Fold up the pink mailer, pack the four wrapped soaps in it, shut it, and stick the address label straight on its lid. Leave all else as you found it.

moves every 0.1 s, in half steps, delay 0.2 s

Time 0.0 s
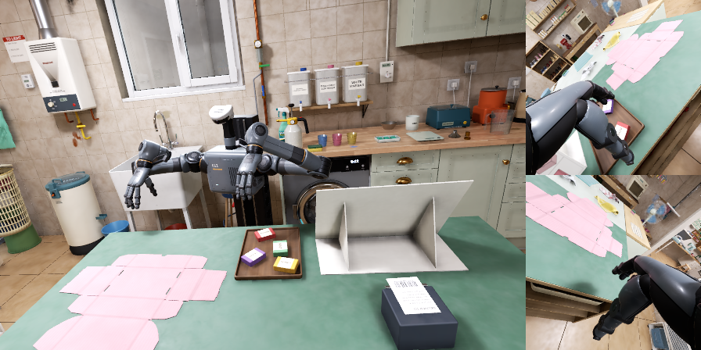C521 R360622534501600501462501407096t517487622i529606624m506607625r482607621e322614624 L474608506500600500538500592096t517513622i529394623m506393625r482393621e551614560

hold
R500496500 L500496500
R500488500e500490500 L500488500e500490500
R500478500e500478500 L500478500e500478500
R500468500e500468500 L500468500e500468500
R501458502e500462500 L501458502e500460500
R501454502e501460497 L498452501e499456498
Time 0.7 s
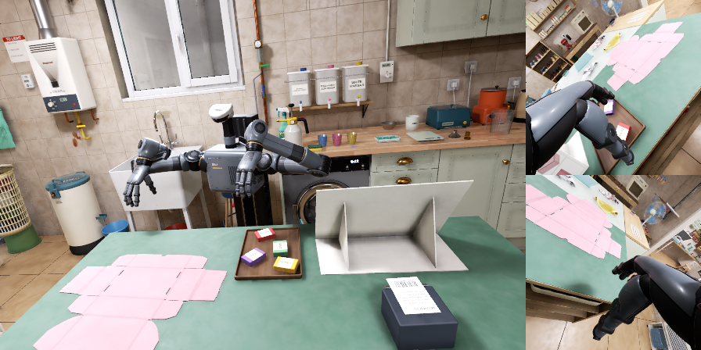C521 R360618534501600501462501407096t517487622i529606624m506607625r482607621e322610624 L474604506500600500538500592096t517513622i529394623m506393625r482393621e551609560

R500454500e501458497 L498454501e499456498
R500456500e500456500 L500456500e500456500
R500458500e498458501 L500460500e501458502
R500456500e500456500 L500456500e500456500
R500456500e500454500 L500456500e500456500
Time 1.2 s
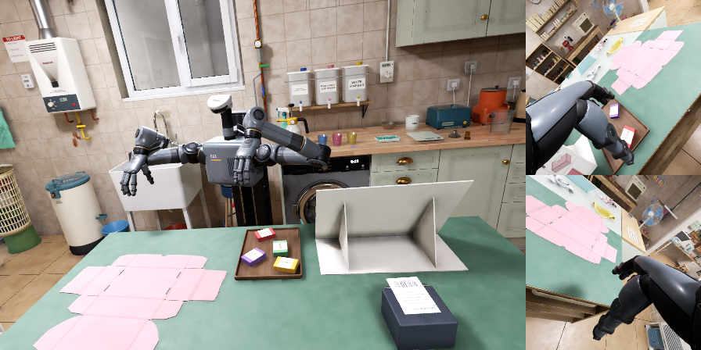C521 R360605534501600501462501407096t517487622i529606624m506607625r482607621e322598623 L474591506500600500538500592096t517513622i529394623m506393625r482393621e551597559

R500456500e498454501 L500456500e500456500
R500454500e500454500 L500454500e500454500
R500454500e500454500 L500454500e500454500
R500454500e500456500 L500456500e500456500
R500458500e500458500 L500458500e500458500
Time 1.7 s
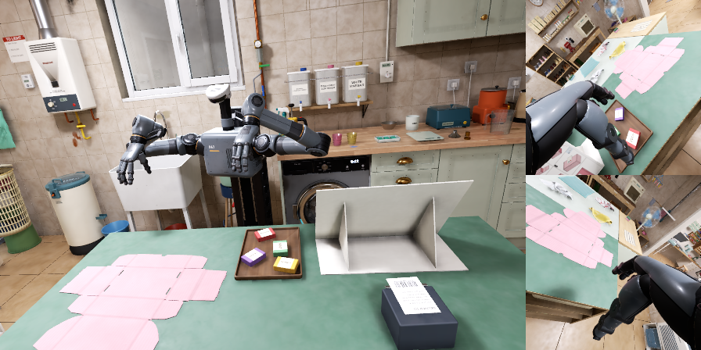C521 R360593534501600501462501407096t517487622i529606624m506607625r482607621e322586623 L474579506500600500538500592096t517513622i529394623m506393625r482393621e551585559

R500460500e500460500 L500458500e500460500
R500462500e500462500 L500460500e500462500
R499462503e500464500 L501462502e500464500
R501462502e498462501 L501462502e501462502
R500460500e500458500 L500460500e500458500
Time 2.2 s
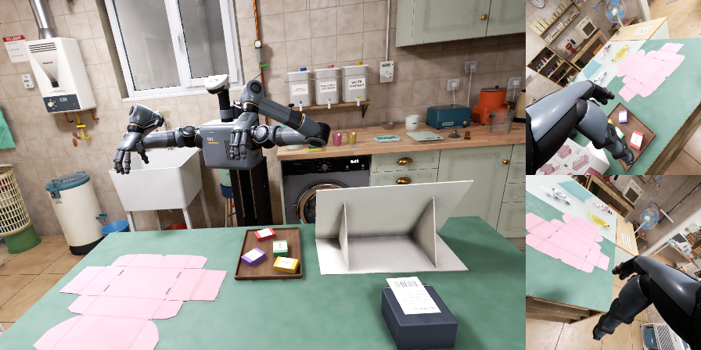C521 R360582534501600501462501407096t517487622i529606624m506607625r482607621e322575623 L474568506500600500538500592096t517513622i529394623m506393625r482393621e551574559

R500458500e500456500 L500458500e500456500
R500462500e499458503 L500464500e501460502
R500472500e498464504 L498472501e501470502
R500484500e499480503 L498484501e503484501
L500494500
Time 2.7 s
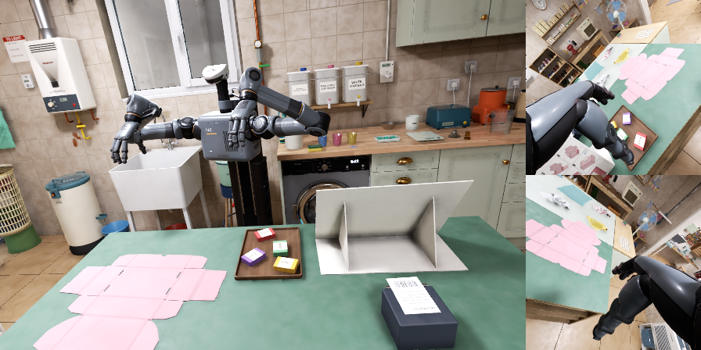C521 R360572534501600501462501407096t517487622i529606624m506607625r482607621e322564624 L474558506500600500538500592096t517513622i529394623m506393625r482393621e551563560

hold
hold
hold
hold
B500500498
B500500491
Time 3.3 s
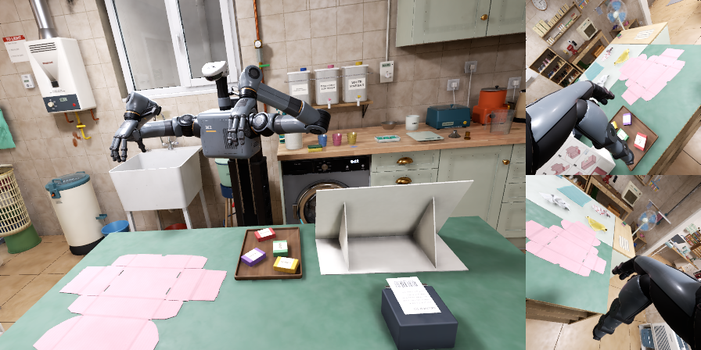C521 R360571534501600501462501407096t517487622i529606624m506607625r482607621e322563624 L474557506500600500538500592096t517513622i529394623m506393625r482393621e551563560

L500498500 B500500478
R497500502 L497498499 B500500463
B500500450
L494498502 B500500441
R497498502 B500500434
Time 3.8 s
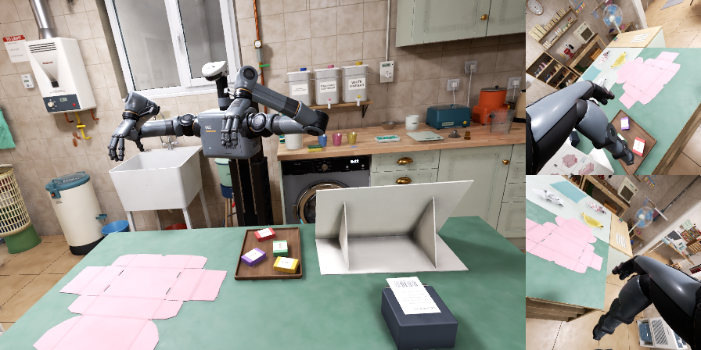C521 R355571540500600501457501410096t517487622i529606623m506607625r482607621e321563631 L467557505499600500543500590096t517513622i529394623m506393625r482393621e546562554

R499498503 B500500428
L501500502 B500500425
B500500425
B500500427
B500500431
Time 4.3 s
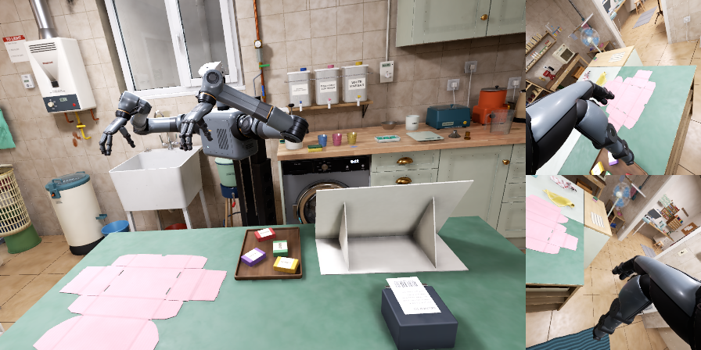C521 R329571571501600501434501425096t517487622i529606623m506607625r482607621e323563672 L427557506500600500567500575096t517513622i529394623m506393625r482393621e515562529

B500500439
B500500448
B500500460
B500500473
R502500496 L503500498 B500500487
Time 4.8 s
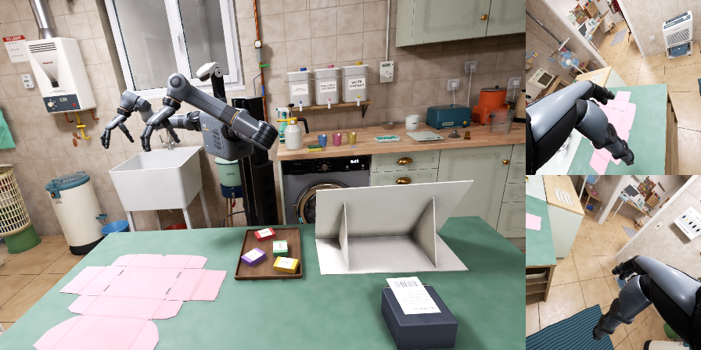C521 R315571601501600500418501443096t517487622i529606623m506607625r482607621e332563699 L395557516500600500582500557096t517513622i529394623m506393625r482393621e488562518

L505500497 B503500497
R502498496 B513500501
B525500501
B537500501
B548500500
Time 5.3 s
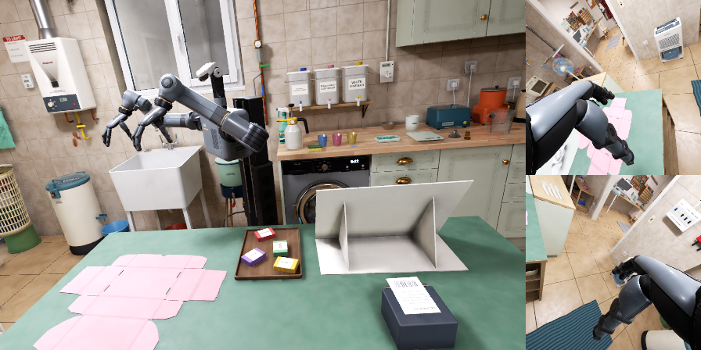C521 R313570605501600500416500446096t517487622i529606624m506607625r482607621e332563700 L391557517499600500584501554096t517513622i529394623m506393625r482393621e483563516

B556500500
B561500500
B563500500
B563500499
R500500500 B560500499
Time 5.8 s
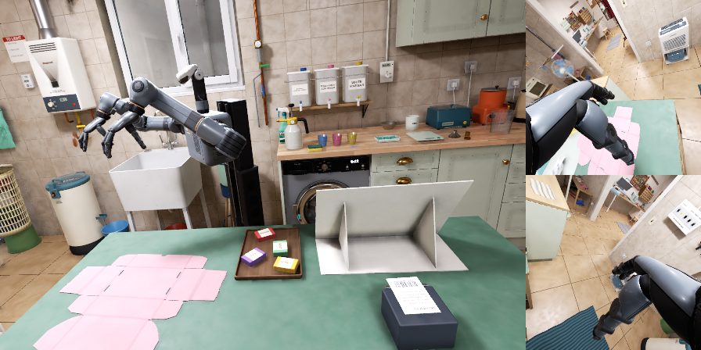C521 R287571588501600500416501446096t517487622i529606623m506607625r482607621e303563682 L364557500500600500584500554096t517513622i529394623m506393625r482393621e455563498

B555500500
B549500500
B539500500
B527500500
B514500500
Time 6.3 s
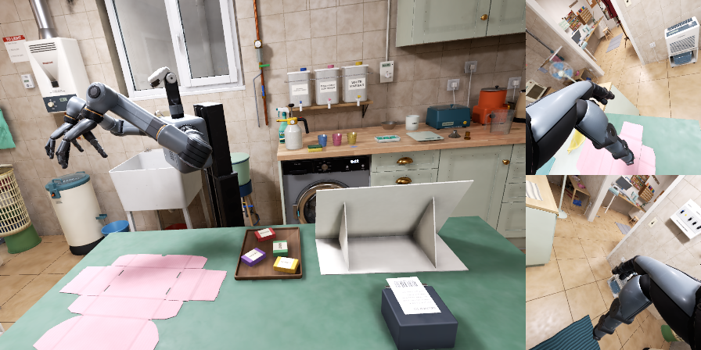C521 R261572571501600500416501446096t517487622i529606623m506607625r482607621e280563666 L338557483500600500584500554096t517513622i529394623m506393625r482393621e432563482

B504500502
B499500509
B499500520
R501500497 B500500533
L498502494 B500500542
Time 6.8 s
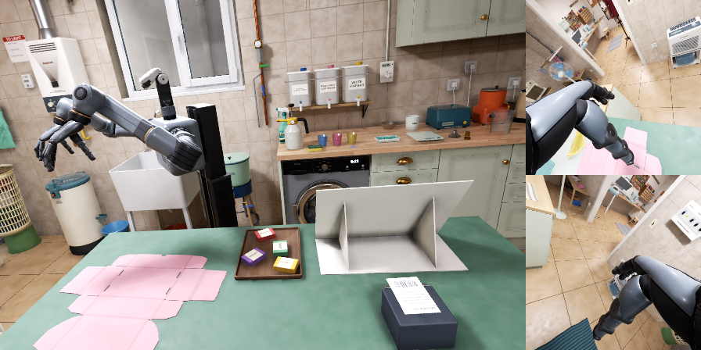C521 R258571567501600500417501444096t517487622i529606623m506607625r482607621e276563662 L337557481500600500583500555096t517513622i529394623m506393625r482393621e432562481

L501502494 B500500551
R504498499 B500500557
B500500564
R503498501 B500500570
L502500499 B500500575
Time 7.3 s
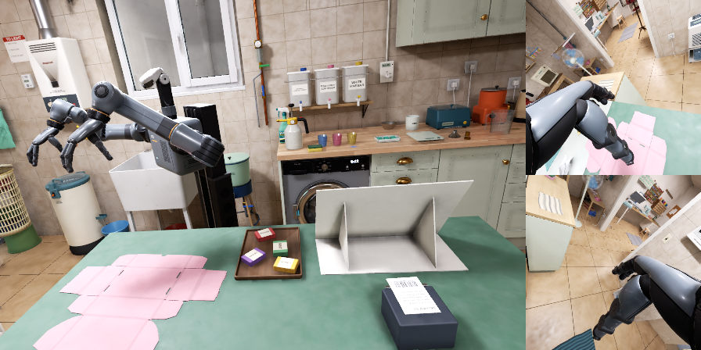C521 R266571546501600500426501432096t517487622i529606623m506607625r482607621e269563644 L357557472500600500574500567096t517513622i529394623m506393625r482393621e450563488

B500500578
R502500499 B500500581
B500500582
B500500580
B500500577
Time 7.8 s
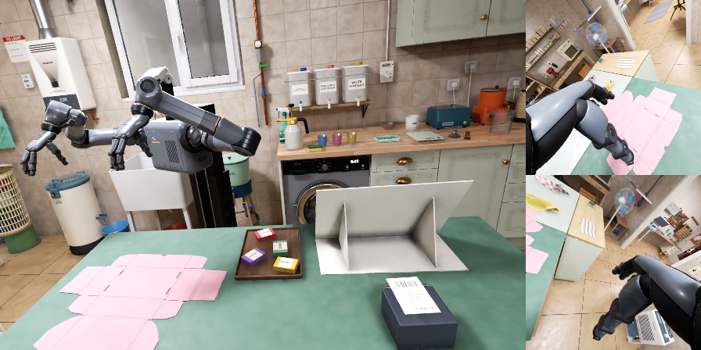C521 R291571509501600501451501413096t517487622i529606623m506607625r482607621e264563599 L401557468500600500549500587096t517513622i529394623m506393625r482393621e487563514

B500500573
L498500501 B500500568
R498500501 B500500562
B500500554
B500500545
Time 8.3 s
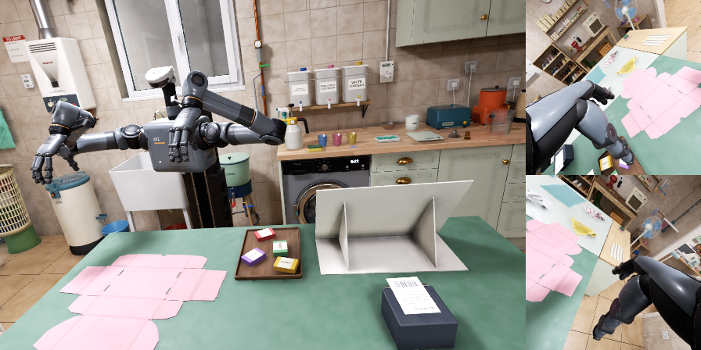C521 R319571487501600501475501403096t517487622i529606623m506607625r482607621e269563570 L436557474500600500526500597096t517513622i529394623m506393625r482393621e505563537

R497500502 L497500499 B500500535
B500500525
B500500516
R496500501 L496498501
hold
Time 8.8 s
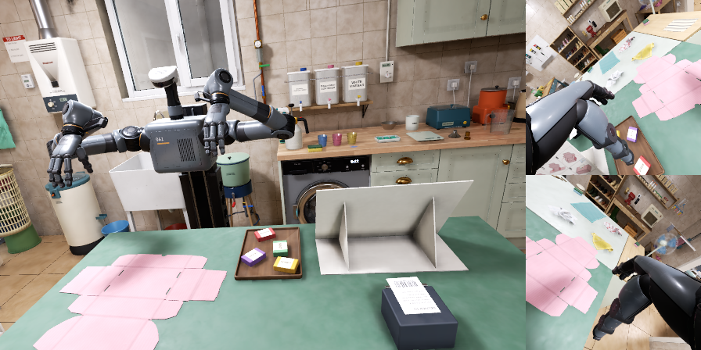C521 R340571476500600501491501400096t517487622i529606623m506607625r482607621e277563550 L457557483500600500510500600096t517513622i529394623m506393625r482393621e515563557

hold
hold
hold
L502500499
hold
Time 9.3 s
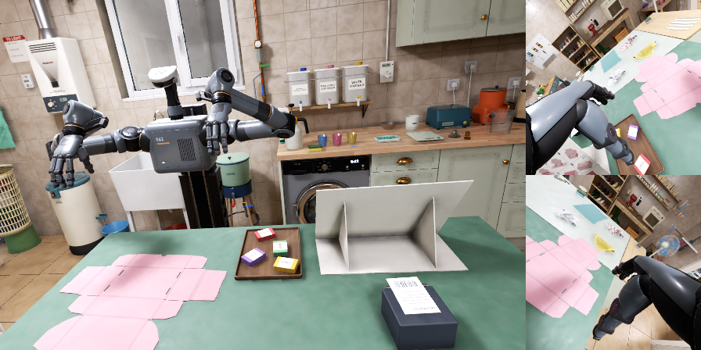C521 R340571476500600501491501400096t517487622i529606623m506607625r482607621e277563550 L457557483500600500509500600096t517513622i529394623m506393625r482393621e515563557

hold
R499502498 L498504497m500501500r500501500
R496518483496498501500t500503501i500498501m500499500r500497500 L491522477496504501500t500497501i500502501r500503500
R494536467493496500500t500513503i500493502m500496500r500495500 L485542454494506502500t500487503i500507502m500504500r500505500
R493544461493496500500t500504501i500496501m500495500 L482554442492508503500t500496501i500504501m500504500
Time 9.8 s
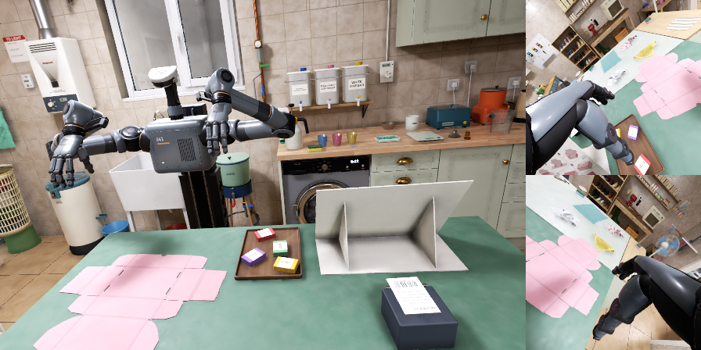C521 R340571476500600501491501400096t517487622i529606623m506607625r482607621e277563550 L457557483500600500509500600096t517513622i529394623m506393625r482393621e515562557

R492546460490496500500t500510503i500494502m500494501r500495500 L481554438491508501500t500488503i499507502m500507500r500505500
R493544461490496500500t500519502i499489502m500491500 L482554442491508501500t500501500i500501500m500502500r500502500
R492544464490496500500t500502500i500496500m500496500r500496500 L481552445491508504500t500498500i500504500m500505500r500505500
R492544464490496500500m500497500r500497500 L481552445491508504500t500494501i500503501m500502501
R492544464491498501500t500493498i500503498m500497500r500495500 L482554442489508502500t500502499i500499499m500502500r500502500
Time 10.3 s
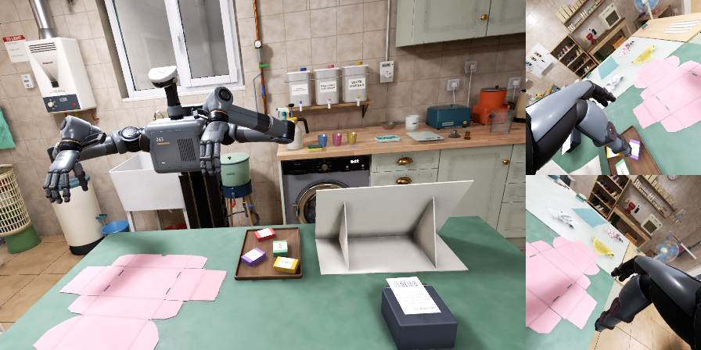C521 R338582466500600493495493400082t517500625i528598626m506600625r483600621e276569551 L453570468498600493516507598085t517502625i528401626m506400625r483400621e514569552

R491546462491498501500i500499499 L483554441489508502500t500499499i500502499m500504500r500503500
R491548462492496498500t500507501i500497501r500495500 L485554443491508501500i500504499r500505500
R491544462490496500500t500500499i500499500r500498500 L483554444492508503500i499506499m500505500
R491544462490496500500t500502500i500496500m500495500r500495500 L483554444491508504500t500497500i500501499m500505500r500505500
R491546462490496500500t500500499i500499499 L483554444489508502500t500496500i500503500m500505500r500504500
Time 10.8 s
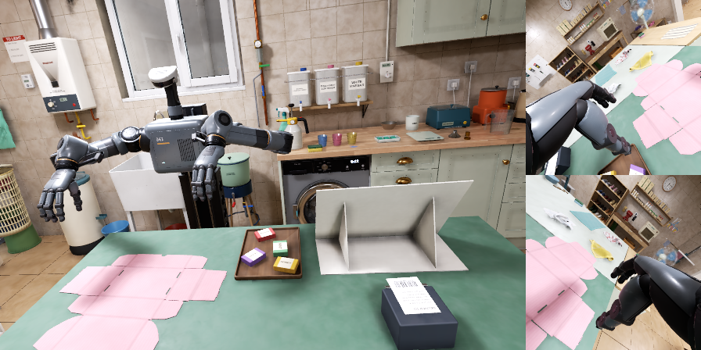C521 R336596454501599485498485401076t517502624i528594625m506594625r483593621e277577552 L448586450495599485524516596079t517501624i528406625m506405625r483406621e508580544

R491548462490496500500t500503500i500497500m500495500r500495500 L483554444491506501500i500503500m500505500r500505500
R492546464490496500500t500503500i500496500m500496500r500496500 L485554443491506501500t500496500i500504500m500505500
R492546464491496501500t500504500m500495500r500495500 L485554443489508502500t500497500m500505500r500505500
R491546462491496501500t500504500i500496500m500495500e509520496 L485556443491508504500t500497500i500503500m500504500
R491546462490496500500i500496500m500495500r500495500e509520496 L485556443491508504500t500497500i500504500m500505500r500505500
